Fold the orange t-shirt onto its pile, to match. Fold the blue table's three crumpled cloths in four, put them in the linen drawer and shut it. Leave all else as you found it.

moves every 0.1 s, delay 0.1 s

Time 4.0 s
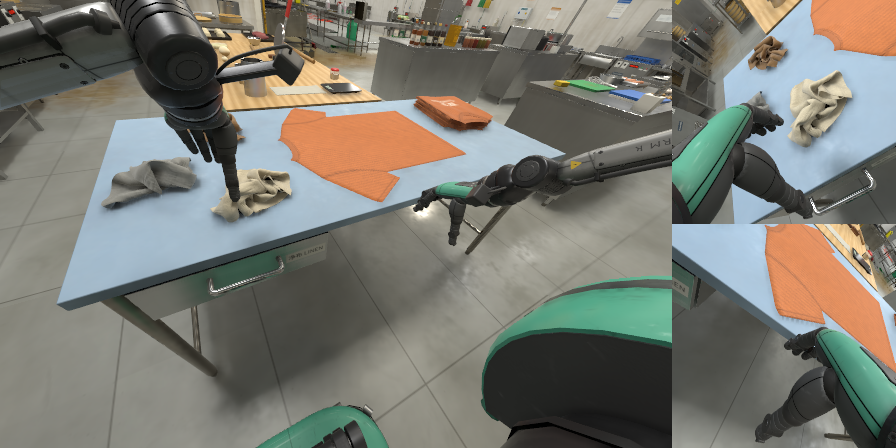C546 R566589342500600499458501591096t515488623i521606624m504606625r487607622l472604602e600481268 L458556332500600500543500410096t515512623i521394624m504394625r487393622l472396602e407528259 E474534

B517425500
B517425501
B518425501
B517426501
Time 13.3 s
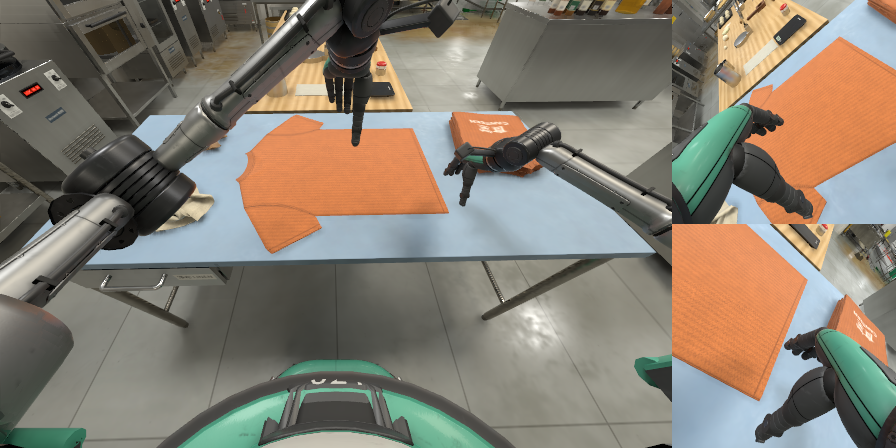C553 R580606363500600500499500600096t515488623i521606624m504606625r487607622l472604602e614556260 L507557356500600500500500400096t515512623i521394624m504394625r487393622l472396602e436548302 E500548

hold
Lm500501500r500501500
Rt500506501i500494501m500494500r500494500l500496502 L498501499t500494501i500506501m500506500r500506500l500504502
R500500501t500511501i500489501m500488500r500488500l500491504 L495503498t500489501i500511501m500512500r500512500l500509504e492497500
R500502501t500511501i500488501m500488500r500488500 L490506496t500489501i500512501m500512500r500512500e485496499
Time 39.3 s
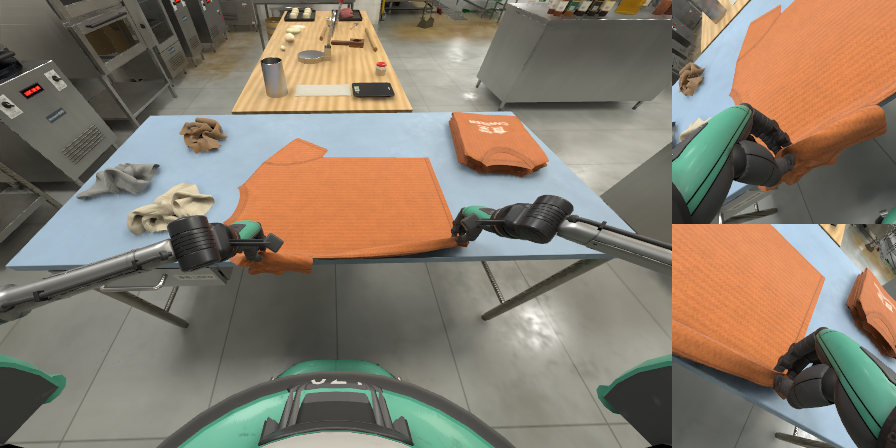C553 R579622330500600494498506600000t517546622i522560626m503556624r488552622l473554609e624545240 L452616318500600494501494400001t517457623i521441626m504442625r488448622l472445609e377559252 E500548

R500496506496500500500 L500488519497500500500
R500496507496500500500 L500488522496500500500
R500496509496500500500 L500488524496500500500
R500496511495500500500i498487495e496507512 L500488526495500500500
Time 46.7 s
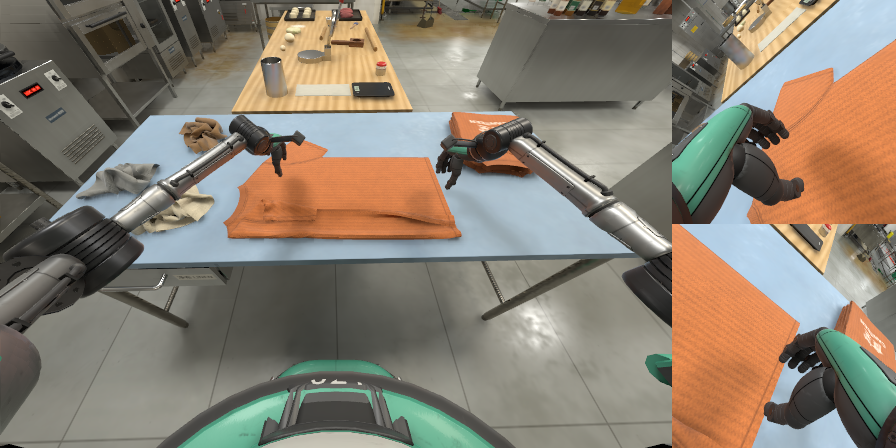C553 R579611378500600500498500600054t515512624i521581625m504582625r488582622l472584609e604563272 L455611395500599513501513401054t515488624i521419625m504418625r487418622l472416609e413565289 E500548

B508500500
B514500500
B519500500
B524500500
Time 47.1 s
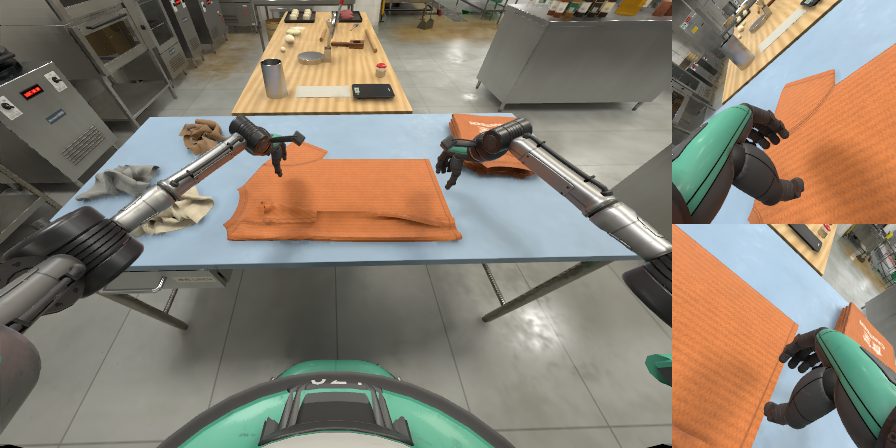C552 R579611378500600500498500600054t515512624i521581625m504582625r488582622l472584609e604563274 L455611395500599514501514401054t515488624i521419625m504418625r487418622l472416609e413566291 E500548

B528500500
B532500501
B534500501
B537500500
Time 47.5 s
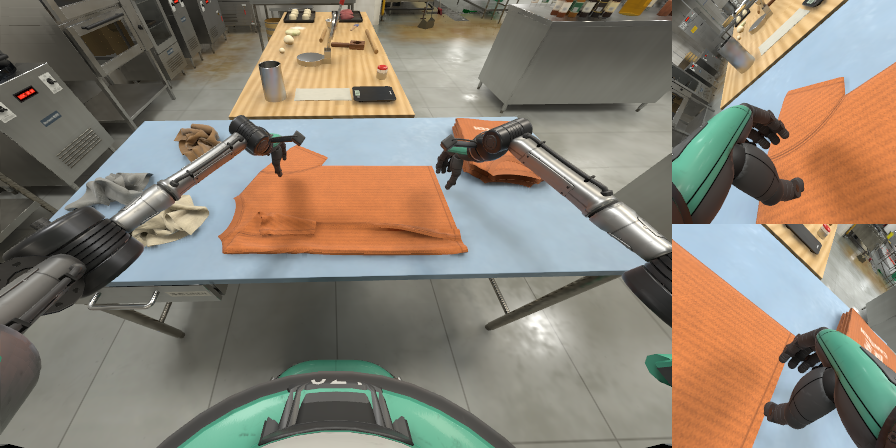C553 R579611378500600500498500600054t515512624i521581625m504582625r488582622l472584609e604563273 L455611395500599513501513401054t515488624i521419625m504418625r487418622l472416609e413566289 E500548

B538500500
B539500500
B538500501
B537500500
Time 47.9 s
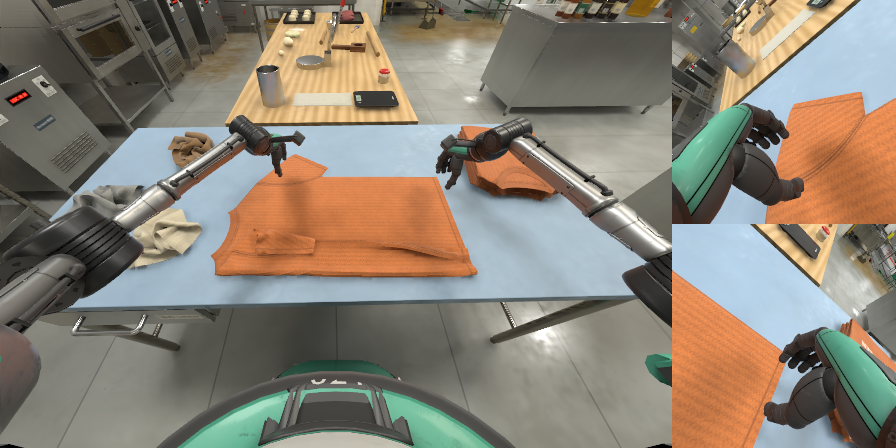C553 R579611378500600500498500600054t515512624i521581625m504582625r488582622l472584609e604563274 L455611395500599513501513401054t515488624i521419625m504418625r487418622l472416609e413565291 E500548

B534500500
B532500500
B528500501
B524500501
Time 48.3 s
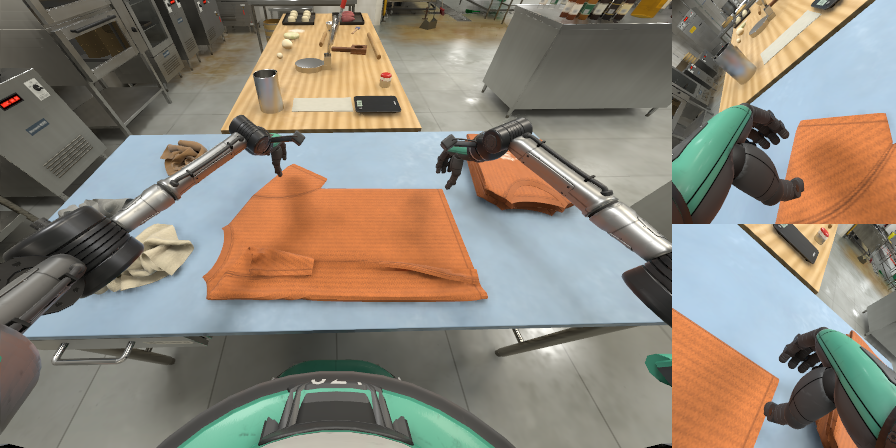C553 R579611378500600500498500600054t515512624i521581625m504582625r488582622l472584609e604563273 L455611395500599513501513401054t515488624i521419625m504418625r487418622l472416609e413565290 E500548

B519500500
B514500500
B508500500
hold
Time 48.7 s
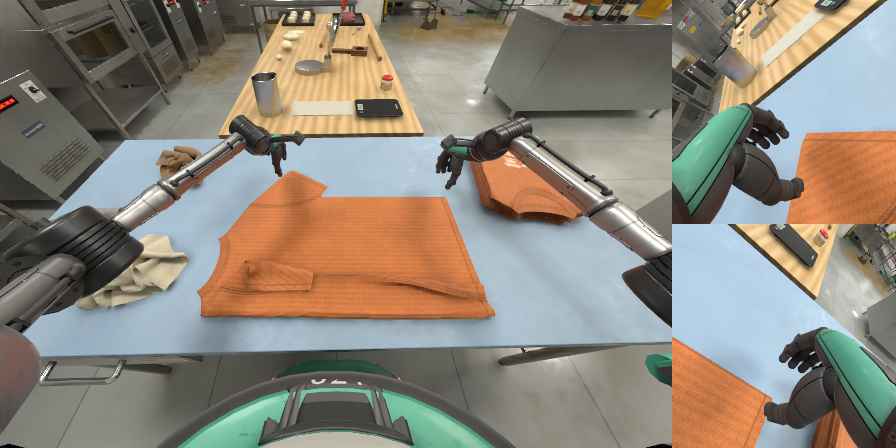C553 R579612378500600500498500600054t515512624i521581625m504582625r488582622l472584609e604562272 L455611395500599513501513401054t515488624i521419625m504418625r487418622l472416609e413565289 E500548

hold
R500499497t500502500i500499500m500499500r500499500l501499500 L501500498500500500500t500501500i500499500
R500502496t501503500r500497500l501497500 L502502499499500500500t500503500i500497500m500497500r500497500l500498500
R501505495t501509499i500495500m500498500l500497500 L504505500498500500500
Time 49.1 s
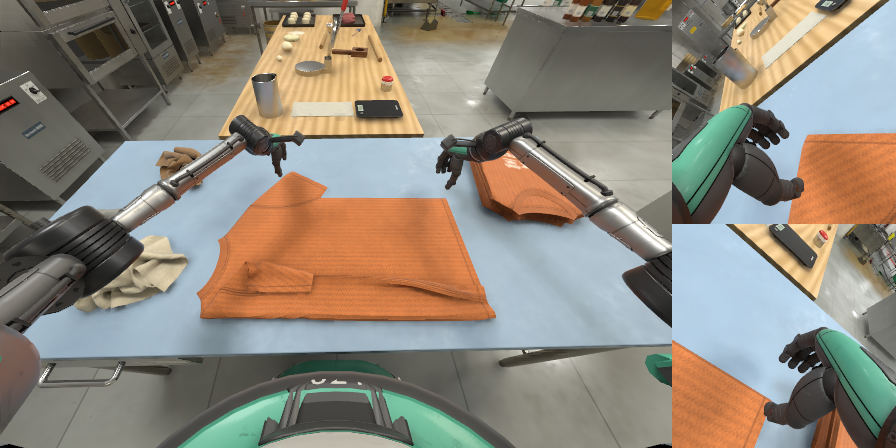C553 R579611378500600500498500600053t515513624i521581625m504581625r488582622l472584609e604563272 L455611395500599513501513401055t515488624i521418625m504418625r487418622l472415609e414566290 E500548

R501507493500501500500t500502500i500499500m500499500 L505507500498501500500
R501508491t500508499i500495500m500497500 L506509500497501500500
R500509489500501500500t500497500i499500500m500498500 L507510499497501500500
R501511489500501500500i500501500m500499500 L508511499497501500500
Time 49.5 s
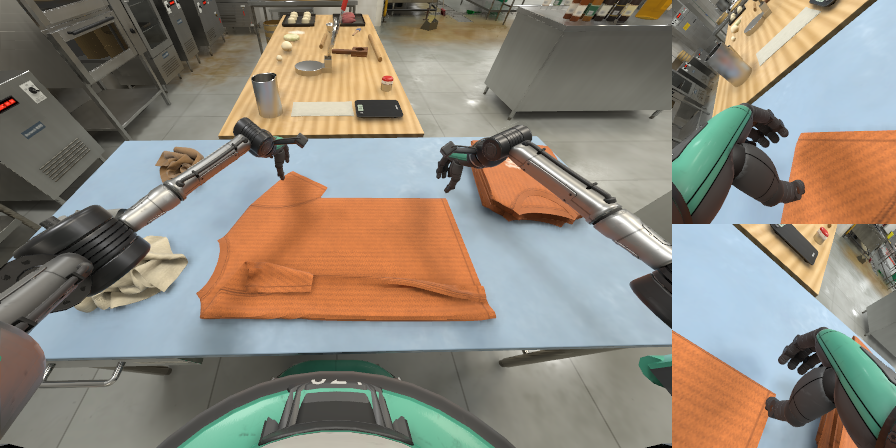C553 R579614375500600500499500600045t515519624i521578625m504579625r488579622l472581609e605563269 L457614394500600510500510400060t515490624i521416625m504416625r487415622l472414609e416566290 E500548

R501513489500501500500i500502500 L507513499496501500500
R501514491500501500500 L506514500495501500500
R500515492500502500500 L505514500496501500500
R500515494 L504515499497501500500
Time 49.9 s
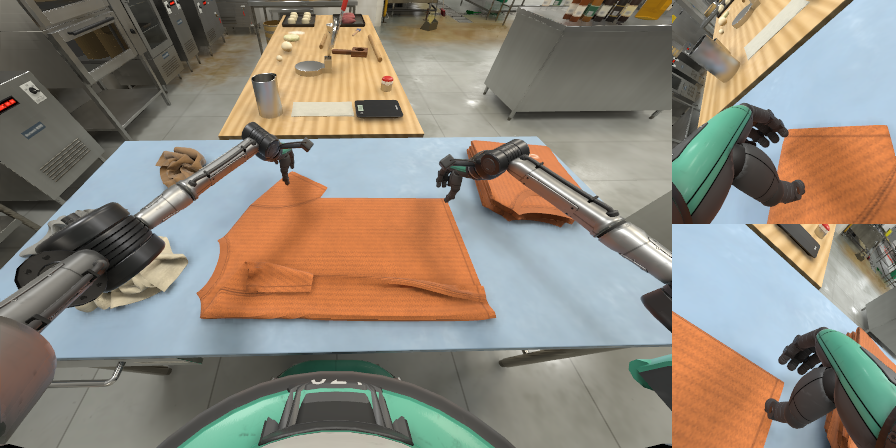C553 R580619370500600500500500600048t515516624i521578625m504578625r488579622l472581609e607565266 L460620394500600504499504400060t515490624i521416625m504415625r487415622l472414609e420566292 E500548

R500515495 L502515499
R500514496 L501514499499500501500
R499514497 L501513499
R499512498 L501511500500500500500
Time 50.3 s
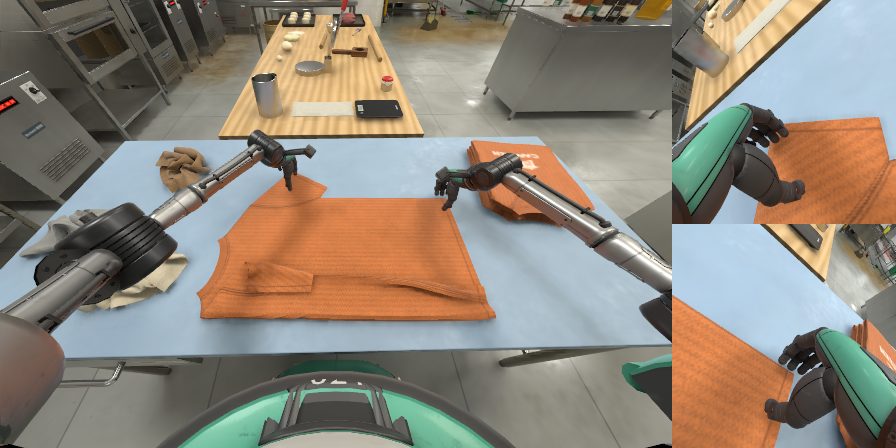C553 R580627368500600500502500600048t515516624i521578625m504578625r488579622l472581609e607567264 L461627394500600500498500400060t515490624i521416625m504415625r487415622l472414609e425568292 E500548

R500511499 L500509500
R500507499 L500506500
R500504499 L500504499
R500502500
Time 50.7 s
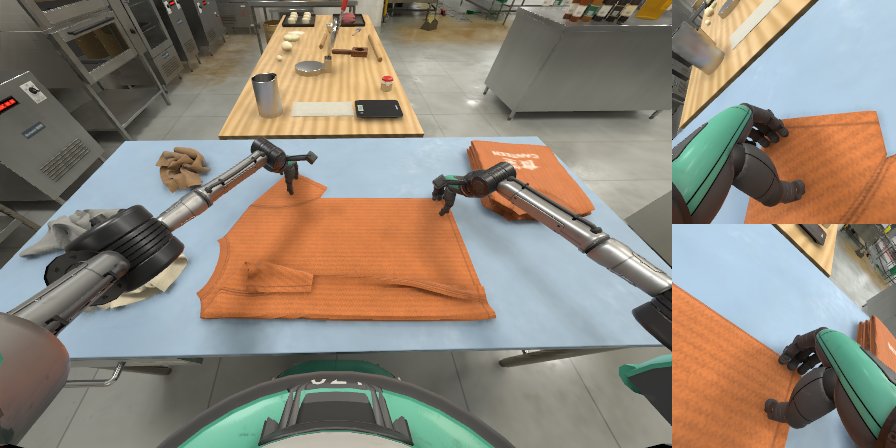C553 R580631368500600500502500600048t515516624i521578625m504578625r488579622l472581609e606568264 L461630394500600500498500400060t515490624i521416625m504416625r487415622l472414609e426568292 E500548

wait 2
Lt501501500m501501500
Rt500501500i500499500m500499500r500499500l500499500 Lt501498500i500501500r500501500l500501500
R500501499t500503500r500494500l500494500 Lt501496500m500501500r500506500l500505500
R500501498t500509500i500496500m500498500 L500502498t501492500i500504500m500502500
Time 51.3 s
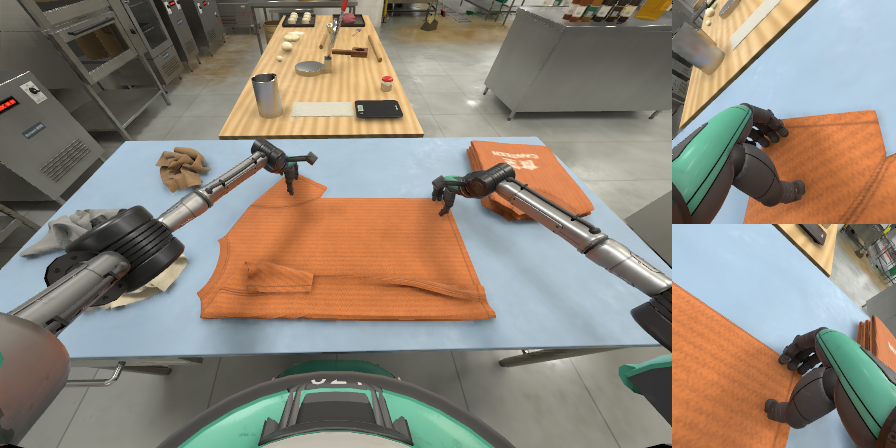C553 R580631368500600500502500600047t515516624i521578625m504578625r488579622l472580609e606568264 L461630394500600501498501400060t515490624i521416625m504416625r487416622l472414609e426569292 E500548

Rt501515498i500493499m500496499 L500502497t501486499i500507500m500503500l500504500
R501501498t501517497i500491499m500495499r500497500l500497500 L500502497t501482498i499510500m500505500r500502500
Rt501514497i500492499m500494499r500496500l500496500 L499502498t501484497i499509499m500506499r500504500l500503500
R500501499i500494499m500495500r500495500l500496500 L499502497t501488498i500508499m500507499r500506500l500505500
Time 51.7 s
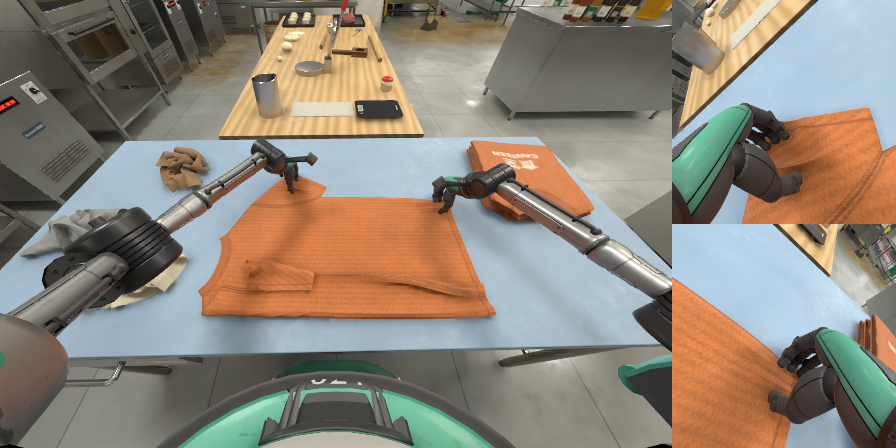C553 R580631367500600500502500600026t516531622i521570624m504573624r488572622l472574609e607568263 L462630393500600501498501400038t516475623i521424625m504419625r487421622l472419609e425569292 E500548

R499500498i500495500m500496500r500495500l500495500 L499502497t500495499i500506499m500507500r500507500l500507500
R500500497t500499501i500498500r500496500l500496500 L499501497t499501501i500503500r500506500l500506500
Rm500498501r500496500l501496500 L499501496r500505500l501505500
R500500498t499497502r500497500l501497500 Lt499503501m500502500r500504500l501504500
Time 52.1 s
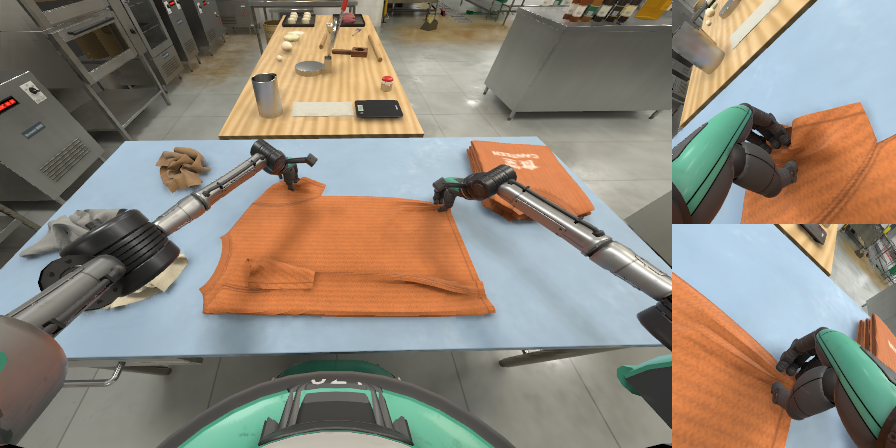C553 R580631366500600500502500600017t516535622i521565624m504568624r488567622l472569609e607568263 L461630392500600501498501400025t516468622i521430624m504427624r487429622l472427609e423570291 E500548

L500501497t500503501
R500501498t500500501i500499500m500498500r500498500l500498500 L500501497r500502500l500502500
R500501498t500503499i500497500m500497500r500498500l500498500 L500501497t500497500i500503500m500502500
R500501498t500504499r500498500l500498500 L499501497t501491498i500506499m500504500l500501500
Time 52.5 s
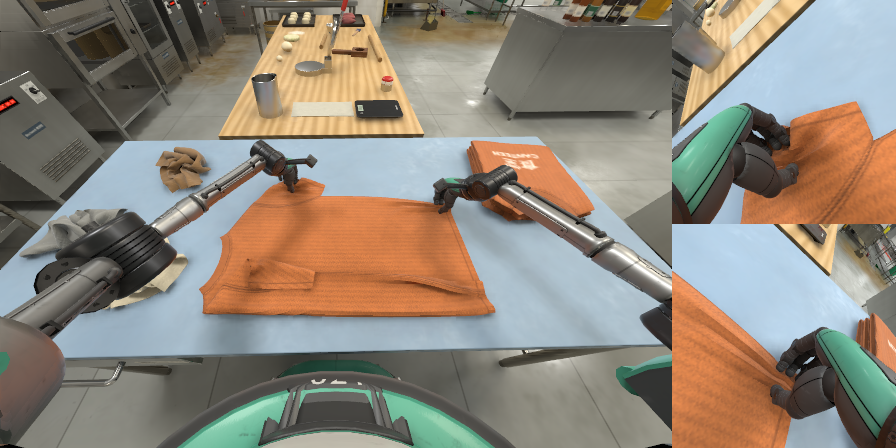C553 R580631366500600500502500600017t516534623i521565624m504566625r488564622l473565609e608568262 L461630391500600501498501400026t515470623i521430625m504428624r487433622l473431609e422570290 E500548

R500501498t500508498i500495500m500497500r500498500l500498500 L499501497t501489497i500507499m500504500r500501500l500501500
R500501498i500495499r500498500l500498500 L500501497t501490498i500506499m500504500r500502500l500502500
R500501498t501508498i500495499m500497499r500498500l500498500 L500501497t500494498i500505499m500504499r500503500l500503500
R500501498t501507498i500495499m500496499r500497500l500498500 L500501497t500496499r500503500l500503500
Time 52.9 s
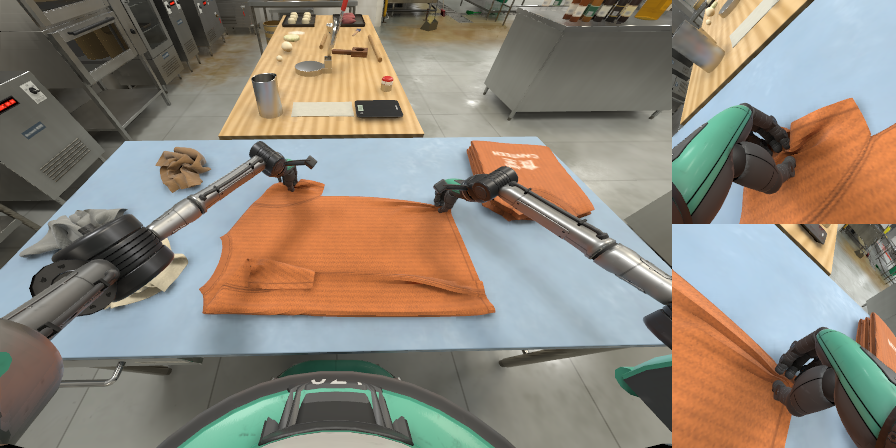C553 R580631365500600500502500600007t516540622i521560624m504563624r488561622l473563609e608568261 L461631389500600501498501400009t517459621i521438624m504433624r487434622l473432609e421571290 E500548

R500500498i500495499l500498500 L500501497t500497499i500504500m500503500r500503500l500504500
R500500498t500507498i499494499r500498500l500498500
R500501498m500497499r500498500l500498500 L500500498t500497500m500502501r500502500
R500501498t500508497i500494498m500496499 L500501497t500496499i500503499m500503500r500502500l500502500
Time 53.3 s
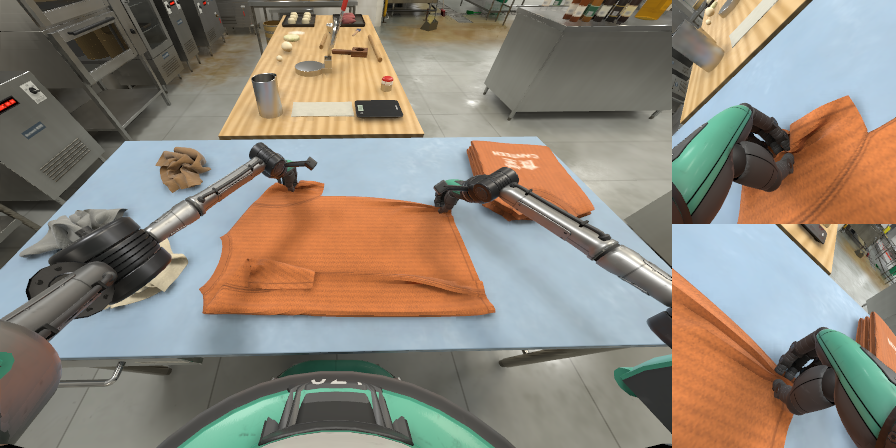C553 R579631364500600500502500600005t516541622i521560624m504561624r488559622l472560609e608568261 L461631389500600501498501400004t516457620i521441624m504437624r487438622l472436609e420571289 E500548

R500501498t501509497i500493498r500498500l500498500 L499501497i500504499r500503500l500502500
R500501498 L499501497t500495499i500505499m500503500l500502500
R500501498m500496499 L500501497r500502500
R500501498r500499500 L500501498r500502500l500502500
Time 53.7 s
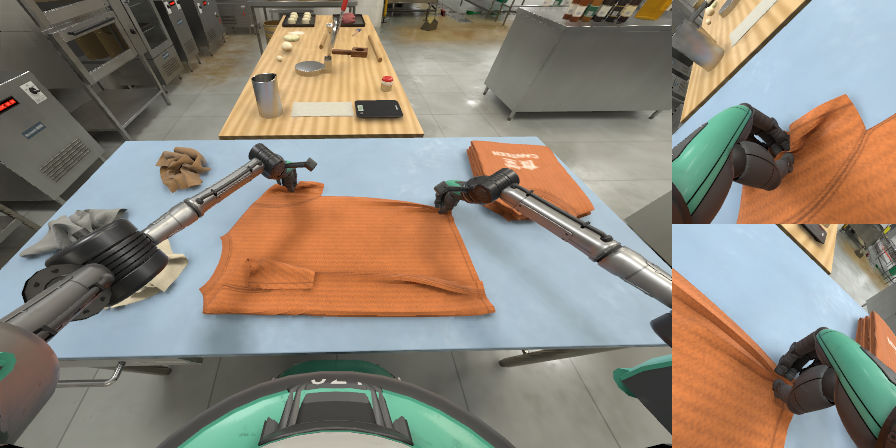C553 R579631363500600500502500600005t516541622i521559625m504561624r488557622l472558609e609567260 L461631387500600501498501400001t516456621i521441624m504439624r487441622l472439609e419571288 E500548

R501501498 L500501498t501494498i500506498m500502499r500502500l500502500
R501501498i500492498r500499500l500499500 L500501497i500507498m500503499r500502500l500502500
R500501498
Rt501510497m501496499 Lt500494498l500501500
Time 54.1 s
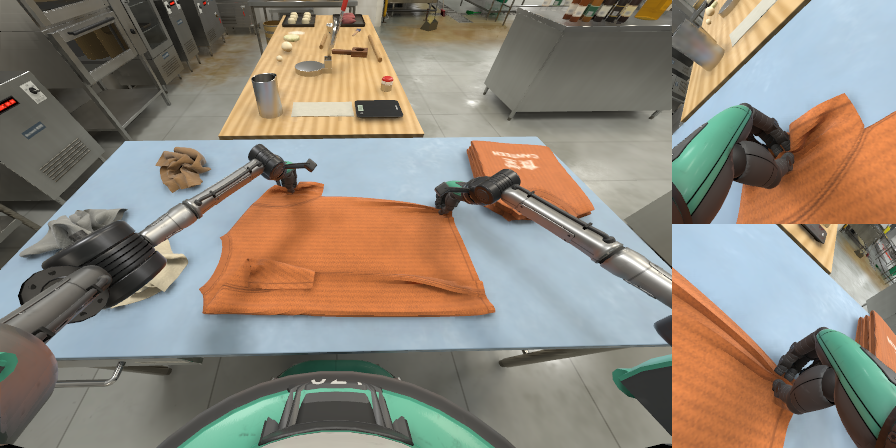C553 R580631362500600500502500600004t516540622i521559625m504560624r488556622l472558609e609567260 L461630386500600501498501400000t516456621i521441624m504441624r487443622l472441609e418572288 E500548

Rt501510496r500499500
Rt501511496m500495499 Lr500501500l500501500
Ri499492497r500498500l500499500 Lt500493498i499507498m500502500
hold
L500500500t500493497m500503499
R501500500 L500499499t501492497i500508498r500501500l500501500
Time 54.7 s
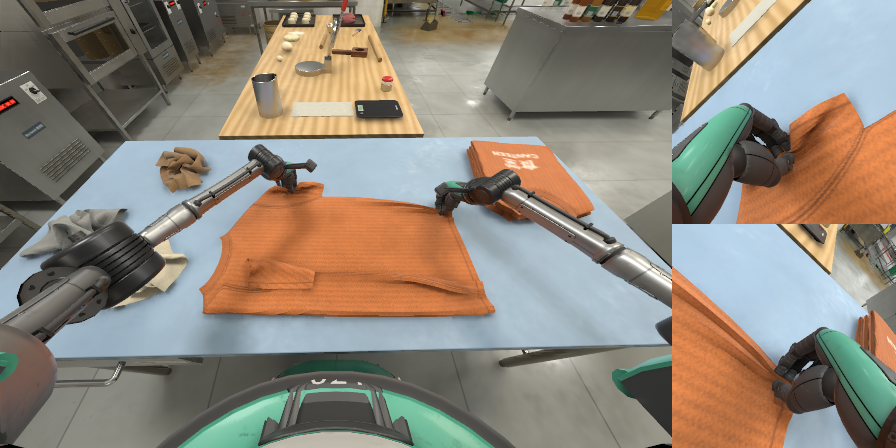C553 R579631362500600500502500600004t516540623i521559625m504559625r487555622l472556609e609567260 L461630386500600501498501400000t516456622i521441625m504441624r487444622l472442609e418572288 E500548

R501498499501500500500 L499496498m500503499
R500497499 L499493497501500500500r500501500
R500495498502500500500i500491497 L500489496502500500500i499509497m500503499r500501500l500501500e491496498
R500492498502500500500t501512496 L501486495t500491496m500503499r500501500
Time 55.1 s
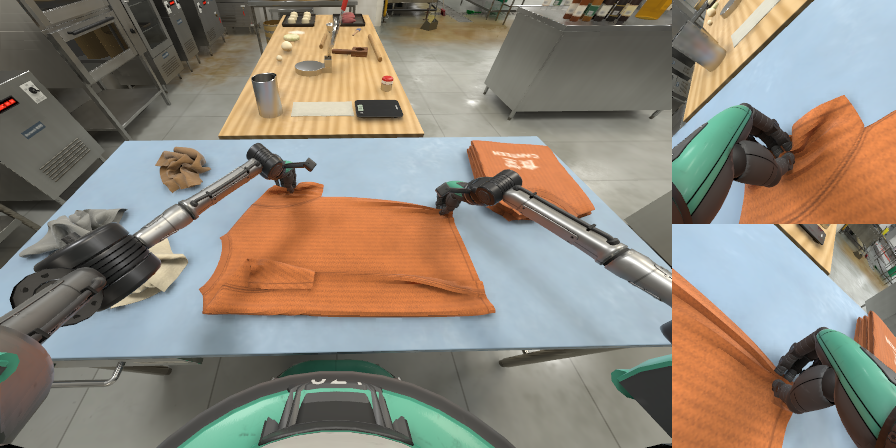C553 R579630362500600502502498600004t516540623i521559625m504559625r488555622l472556609e610567258 L461628385500600502498502400000t516456622i521442625m504442624r487445622l472443609e416571287 E500548

R500491497503500500500 L500483493502500500500
R500492496503500500500m501495498 L500483490502500500500
R500491495503500500500r500499499l500499500 L500482488502500500500
R500490495503500500500 L500481486503500500500
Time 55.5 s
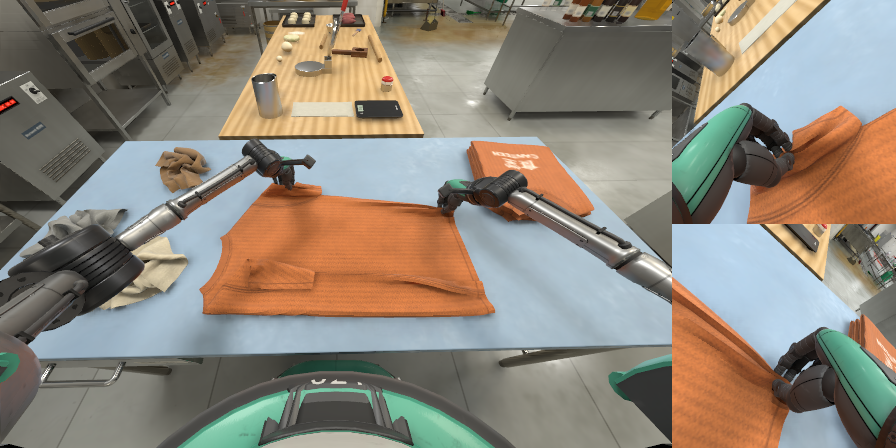C553 R579626360500600506502494600004t516541623i521559625m504559625r488554622l472556609e612565256 L461621381500600505498505400000t516456622i521442625m504443624r487446622l472444609e411570285 E500548

R500491494504501500500 L499480484503500499500
R500492492504500500500 L499480481503500499500
R501491491505500500500 L500480478503500500500
R500491489505500500500 L500480474504500500500
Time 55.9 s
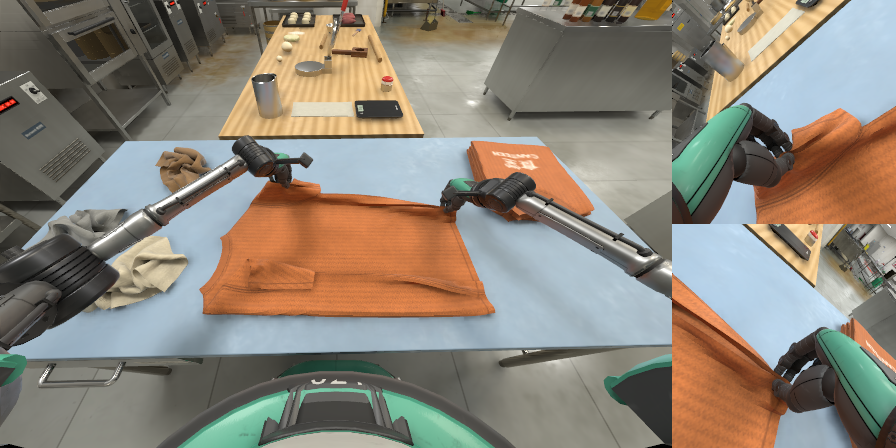C553 R580622358500599512502488599004t516541623i521559625m504559625r487554621l472555609e615563252 L461612374500599510498510401000t516456622i521442625m504443624r487446622l472444609e403570280 E500548

R500492487505500500500 L500481468505501500500
R500493486506500500500 L499481464505501500500e476495481
R500494484506500500500 L499484462505500500500e477494481
R500496484506500500500 L499489461504500500500
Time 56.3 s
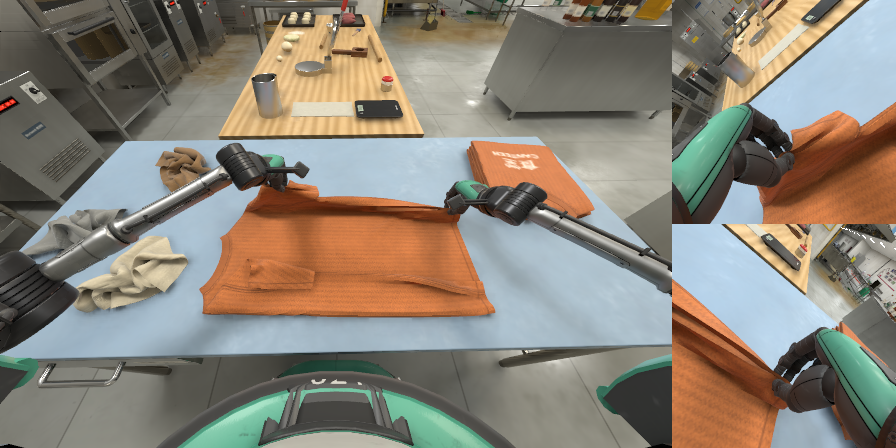C553 R579619352501598521502479598003t516541623i521559625m504559625r487554621l472555609e619558245 L460604360500598519498519402000t516456622i521442625m504443624r487446622l472444609e393568272 E500548

R501498485506500500500 L500496462504500500500
R500501485506500500500 L500502463503500500500
R500502485506500500500 L500508464502500500500
R500503484506500500500 L499513465502500500500
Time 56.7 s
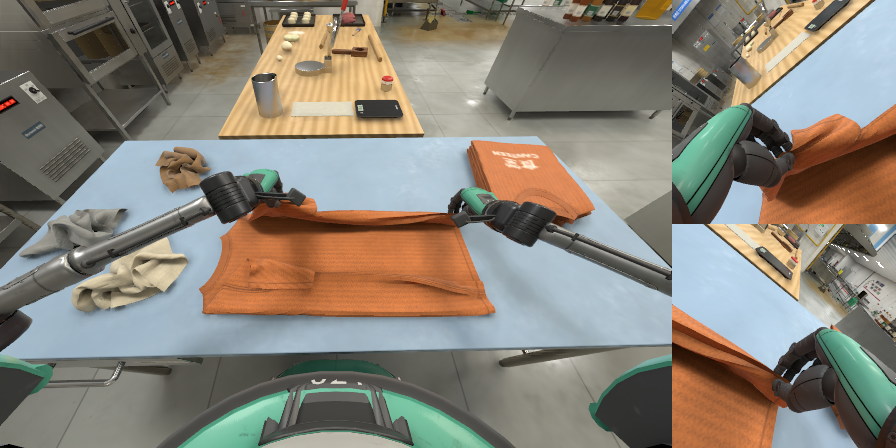C553 R579619346501596529502471596003t516541623i521559625m504559625r487554621l472555609e622554239 L460604344500597524498524403000t516456622i521442625m504442624r487446622l472444609e386568263 E500548

R500504486506500500500e504489492 L499515467502500500500
R500505487506500500500 L500516470503500500500
R500504489506500500500 L500515475503500500500
R500505489505500500500 L500515478502500499500
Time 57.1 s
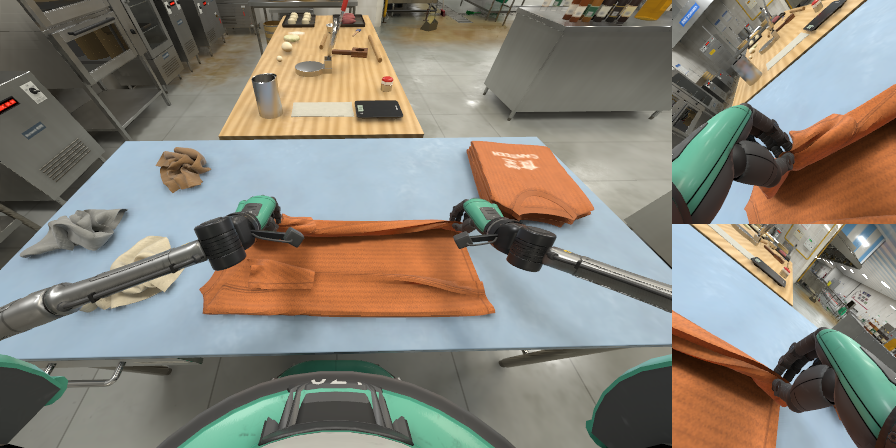C553 R579621341501593537502463593003t516541623i521559625m504559625r487554621l472555609e623551237 L460610333500596528498528404000t516456622i521442625m504442624r487446622l472444609e383568256 E500548

R500505491505500500500 L500515481502500499500
R499505492505500500500 L500515483502500500500e496500491
R500505493505500500500 L500514485
R500506494504500500500 L500513487502500500500
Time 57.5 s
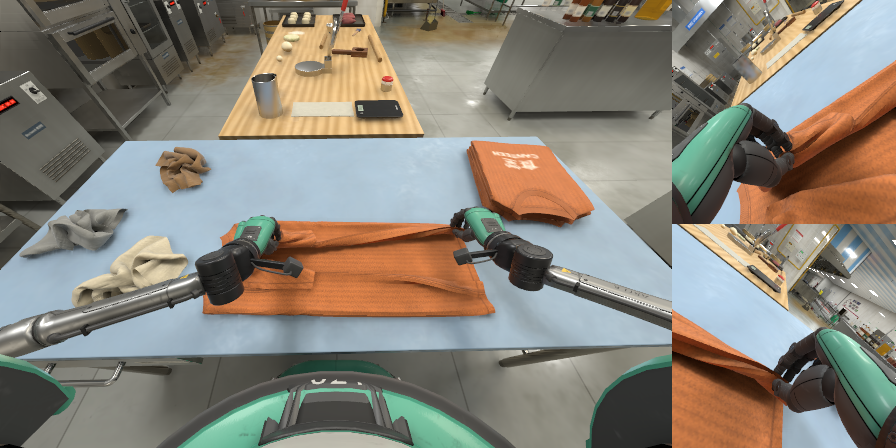C553 R579623337500590545502455590003t516541623i521559625m504559625r487554621l472555609e623550234 L460617324501595531498531405000t516456622i521442625m504442624r487446622l472444609e381568250 E500548

R500505495503500500500 L500513489
R500505495503500500500 L500512491502500500500
R500504496503500499500 L500510494
R500504497502500500500 L500508495501500500500
